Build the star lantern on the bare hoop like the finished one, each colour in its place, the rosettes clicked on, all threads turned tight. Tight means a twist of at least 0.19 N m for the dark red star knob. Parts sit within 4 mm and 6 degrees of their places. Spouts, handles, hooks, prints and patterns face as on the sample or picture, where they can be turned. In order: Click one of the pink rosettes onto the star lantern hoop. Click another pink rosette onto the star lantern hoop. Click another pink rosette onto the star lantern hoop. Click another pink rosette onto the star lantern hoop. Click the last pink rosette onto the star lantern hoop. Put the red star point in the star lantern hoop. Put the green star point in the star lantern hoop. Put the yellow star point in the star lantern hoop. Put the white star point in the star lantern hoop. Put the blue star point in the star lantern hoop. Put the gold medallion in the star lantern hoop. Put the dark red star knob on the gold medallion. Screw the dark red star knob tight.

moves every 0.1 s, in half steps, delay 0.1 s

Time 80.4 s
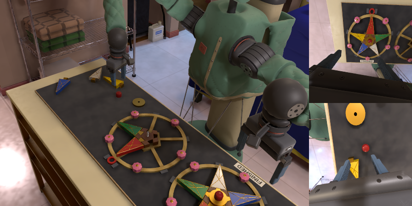C539 R465690527500600500446500416062e453575636 L570642368500600500451500587110e677642404

R482526570e467568570
R489528546e476552537
R493524522e485528508
R498516509e492514492
Re493508487
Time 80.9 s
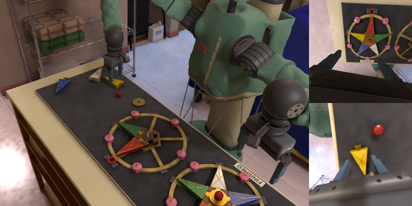C539 R461696540500600500446500416062e446588654 L570642367500600500451500587110e677642404

hold
R501498504
hold
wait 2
R500498500
hold
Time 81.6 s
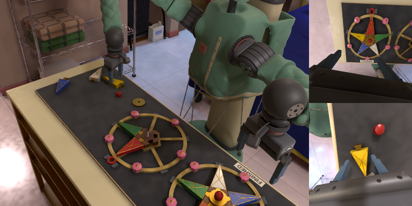C539 R461697540500600500446500416062e446588654 L570642368500600500451500587110e677642404

hold
hold
R500510500
R500520498
R500526500e480536486
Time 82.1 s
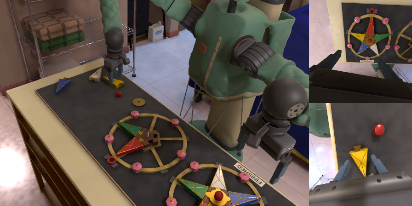C539 R461699540500600500446500416062e446589653 L570642368500600500451500587110e677642404

R500526502e474552494
R499520504e478542495
R500508502e489520490
R502502501
hold
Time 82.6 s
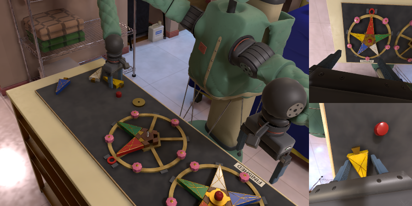C539 R460704539500600500446500416062e442596653 L570642368500600500451500587110e677642404

R500496502500500500481
hold
hold
hold
hold
R500498502500500500493
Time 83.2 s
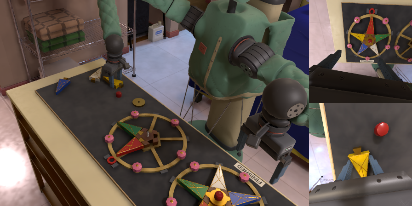C539 R461704539501600500446501416048e442597653 L570642368500600500451500587110e677642404

hold
R500498502500500500504
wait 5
R501486504
R500470502
R503452495498496500500
R508442484500488500500
R521440458500470500500
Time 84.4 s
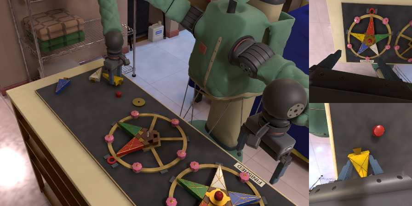C539 R461697538500600500448500415048e443595654 L570642368500600500451500587110e677642404

R531448433500454500500e496484425
R538468412500440500500e492494399
R544484401500432500500e489508385
R545496397498430500500e488520382
R545496397498428500500e490524381
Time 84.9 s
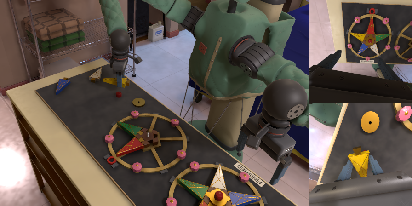C539 R470689517500600501494501400048e443592636 L570642367500600500451500587110e677642404

R545498398498428500500e494528382
R547498396498428499500e500532381
R547496396498428499500
R543496399498430500500
R543498399498430500500
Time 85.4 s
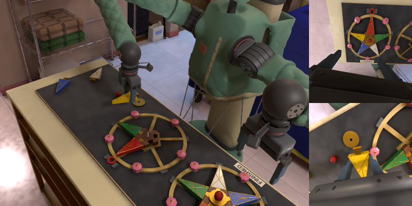C539 R482689490500600501556500417048e443597608 L570642367500600500451500587110e677642404

R545498397498430500500
R545498398500430500500
R545498398500430500500e530538388
R545496398498428500500
R544496401498430500500
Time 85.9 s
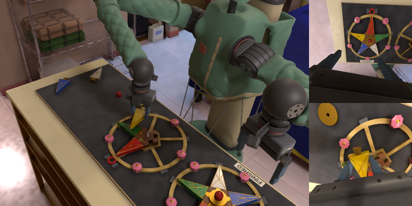C539 R494689462500600501595500468048e448606580 L570642367500600500451500587110e677642404

R544498401498430500500
R543500399498430500500
R538506412498438500500
R534514426498448500500
R521520452498464500500
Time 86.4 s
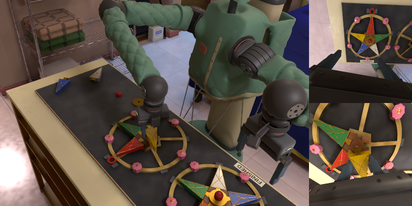C539 R505690436500600501596500528048e459616556 L570642367500600500451500587110e677641404

R512524474498480500500
R504520491498492500500
R502516500500498500500
hold
hold
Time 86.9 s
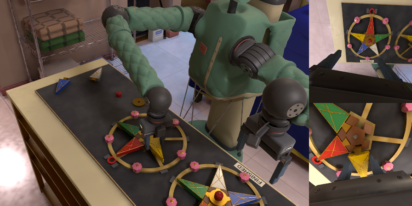C539 R507696431500600500592500540048e462622548 L570642368500600500451500587110e677641404

hold
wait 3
R499498504
R499496504
hold
hold
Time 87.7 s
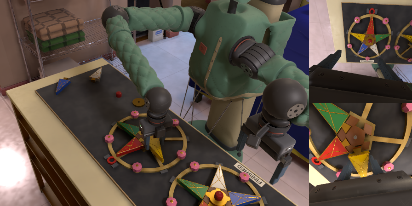C539 R507696431500600500592500540048e462622548 L570642367500600500451500587110e677641404

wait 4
R501500504
R501504504
R501506504
R502506501
R502506501
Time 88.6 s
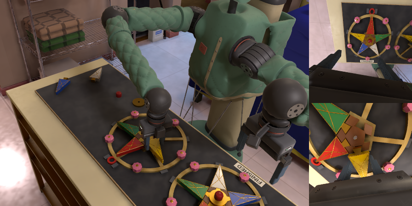C539 R507697431500600500592500540048e462622548 L570642368500600500451500587110e677641404

R500506502
R501506504
R501506504
R500506502
R500506502
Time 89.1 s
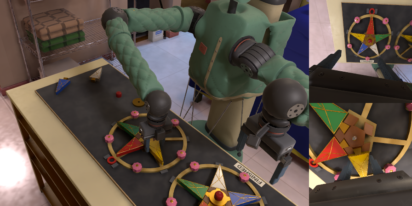C539 R507700431500600500592500540048e462624548 L570642367500600500451500587110e677641404

R502506501
R500508502
R501506504e507510488
hold
hold
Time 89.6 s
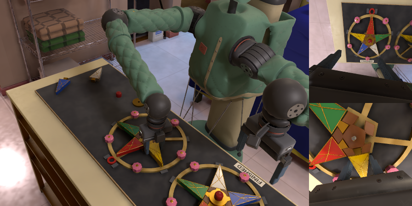C539 R507702431500600500592500540048e462625548 L570642367500600500451500587110e677641404

R500498502
hold
R500498502500500500511
hold
hold
hold
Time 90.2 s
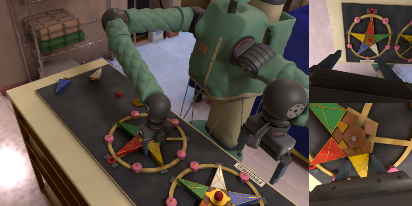C539 R507702431500600500592500540059e462624548 L570642367500600500451500587110e677641404

R501490504
R501478504
R499464506
R495452514498502500500
R483448531498504500500
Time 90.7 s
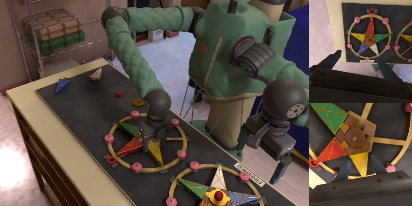C539 R507698432500600500592500540059e462623548 L570642367500600500451500587110e677641404

R467452557500508500500
R455466579500512500503
R448482593500514500500
R443492598502514500500e454492581
R443496598501514498500e458494580
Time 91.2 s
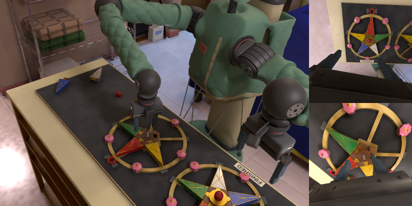C539 R497689449499600500595501531062e453616564 L570642368500600500451500587110e677641404

R445496596500514500500
R445498598500514500500
R444498600500514500500
R444498600502514500500
R443496598502514500500
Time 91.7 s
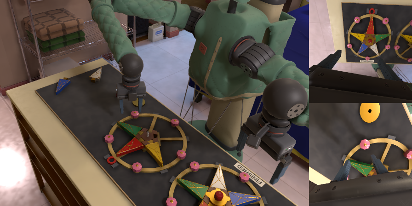C539 R481689474500600499598500519062e441613590 L570642368500600500451500587110e677642404

R443498598502516500500e477500592
R445498598500514500500e481500593
R445496598500514500500e485502592
R444496600500514500500
R445496596500514500500
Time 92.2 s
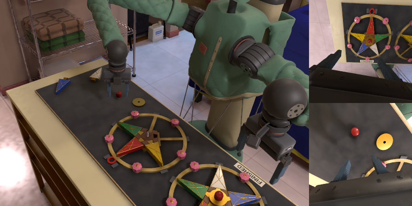C539 R466689500500600500600500506062e435612618 L570642368500600500451500587110e677642404

R445498596502514500500
R444498600502514500500e498510595
R443498598500514500500e504508594
R445496596500514500500
R443498598500514500500
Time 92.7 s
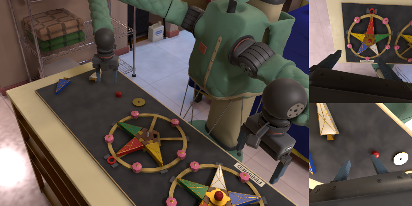C539 R451689525500600500600500493062e434614646 L570642368500600500451500587110e677642404

R445500598500514502500
R448506591502514501500e513518579
R452512584502512500500e515516569
R465520566500510500500
R476526545
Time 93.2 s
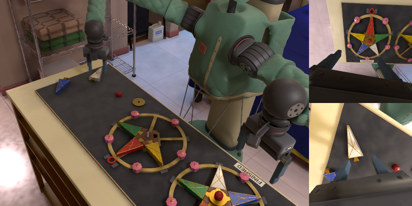C539 R437692548500600500598500481062e438619672 L570642368500600500451500587110e677642404

R486526526500504500500
R495520512
R499512506
hold
hold
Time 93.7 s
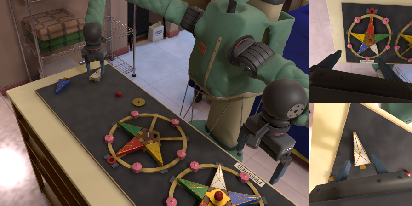C539 R434697553500600500598500478062e439623678 L570642367500600500451500587110e677642404

hold
R500508502
R500520500
R500528502
R500526502
R500518502
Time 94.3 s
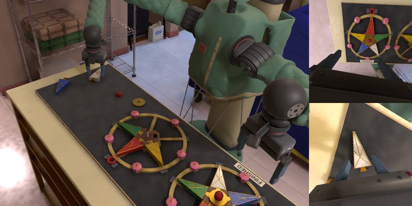C539 R434701552500600500598500478062e438625677 L570642368500600500451500587110e677642404

R500510502
hold
hold
R500496502500500500481
hold
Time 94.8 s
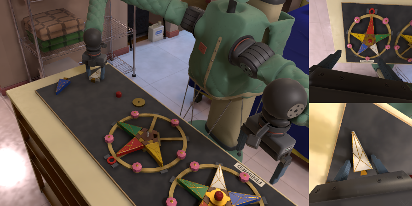C539 R434704552500600500598500478062e438626677 L570642368500600500451500587110e677642404

hold
hold
hold
R500498502500500500495
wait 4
R502498501
hold
hold
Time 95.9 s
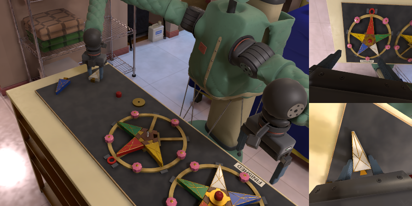C539 R434704552500600500598500478047e438626677 L570642368500600500451500587110e677642404

hold
R501486504e500488490
R502472501e500484492
R505454497
R512444489
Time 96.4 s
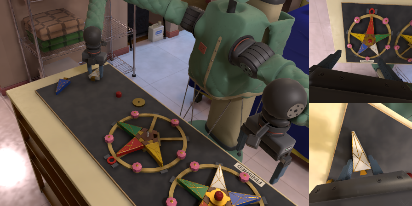C539 R435701552500600500598500478047e438624677 L570642368500600500451500587110e677642404

R525442469
R543450448e489468437
R559466428e484470415
R566480416e482474401
R568492414e483482395
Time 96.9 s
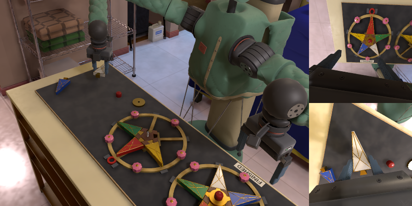C539 R445689539500600501598500478047e437617666 L570642367500600500451500587110e677642404

R568496416e486484392
R570498417e489488394
R570498415e493488386
R570498413498502500500
R570496413
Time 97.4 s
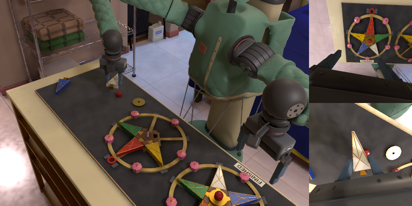C539 R463689516500600501598500478047e435611640 L570642368500600500451500587110e677642404

R568498416
R568498414e513494384
R568498416
R571496413
R568496416
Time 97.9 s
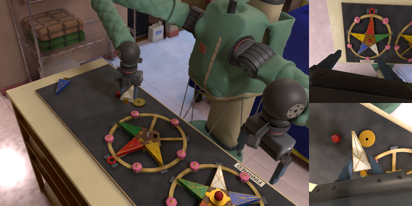C539 R481689493500600500597500477047e437608612 L570642367500600500451500587110e677642404

R568496416e530502386
R567498418e535502389
R567500418e537506390
R557508429
R547514441
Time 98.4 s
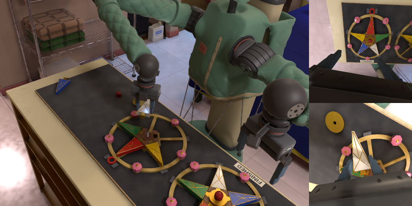C539 R499689470500600501597500477047e445607585 L570642367500600500451500587110e677642404

R532520463
R520524481
R507520494
R502514500
R500506502
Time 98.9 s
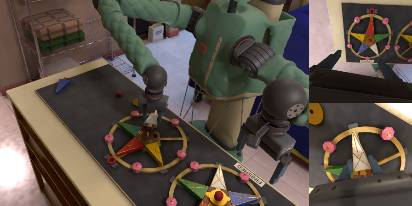C539 R505695463500600500597500477047e450611573 L570642368500600500451500587110e677641404

hold
hold
hold
R501496504500502500500
hold
R500496502500500500500
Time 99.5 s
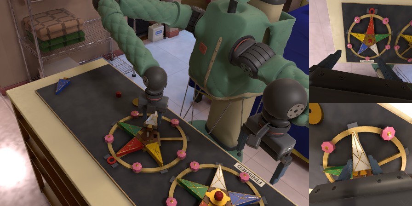C539 R505696462500600500597500477047e449611573 L570642367500600500451500587110e677641404

hold
hold
hold
R501500504
R501504504
R499506502
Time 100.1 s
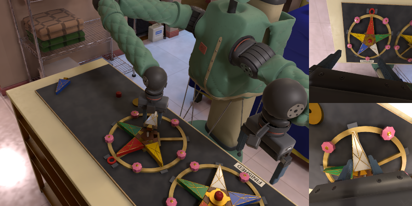C539 R505696462500600500597500477047e449611573 L570642367500600500451500587110e677641404

R500506502
R500506502
R501506504
R501506504
R500508502
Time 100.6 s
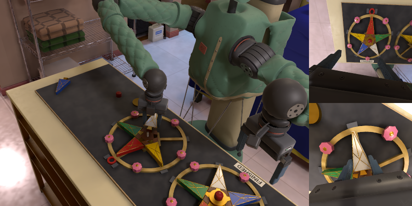C539 R505698462500600500597500477047e449613572 L570642367500600500451500587110e677641404

R500508502
R500506502
R500506502
R500506502
R500504502
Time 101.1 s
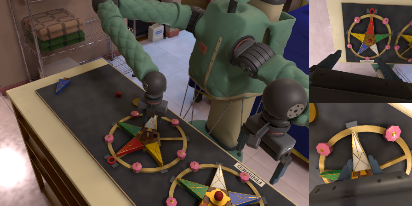C539 R505701463500600500597500477047e449614572 L570642367500600500451500587110e677641404

hold
hold
R501498504500500500511
hold
hold
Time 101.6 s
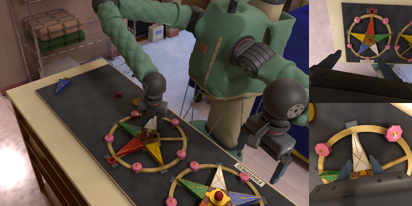C539 R505702463500600500597500477058e449615572 L570642367500600500451500587110e677641404

hold
R500490502
R500480502
R497466505
R492452508
R474448521
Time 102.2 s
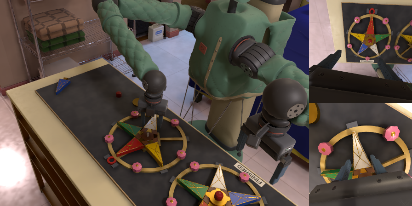C539 R505699463500600500597500477058e449613573 L570642367500600500451500587110e677641404

R449452537500498500500e484486545
R426466553500498500505e476492561
R416484560500498500500
R410494563500498500500
R410498563
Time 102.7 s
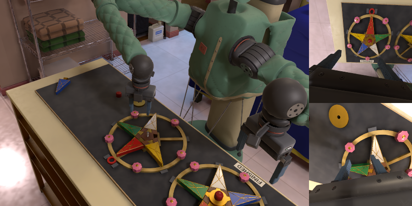C539 R490689472500600500598500478063e443609588 L570642368500600500451500587110e677641404

R407498566500498502500
R409498565500496500500e478514571
R410496563
R408496563500498500500
R407498566500498502500
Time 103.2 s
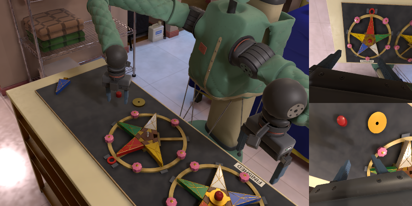C539 R466689488500600500598500481063e436612610 L570642368500600500451500587110e677642404

R408498563
R410498563500498500500e491516556
R408498563500496500500e493514555
R406496564
R410496563
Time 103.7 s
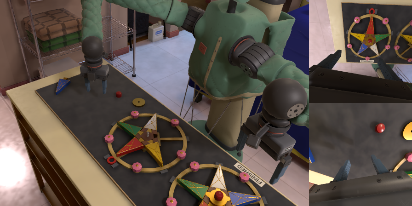C539 R441690505500600500599500483063e433615630 L570642368500600500451500587110e677642404

R409498565500498500500
R407498566
R408498563500498502500e499516539
R408498563500498502500e501508531
R414504560
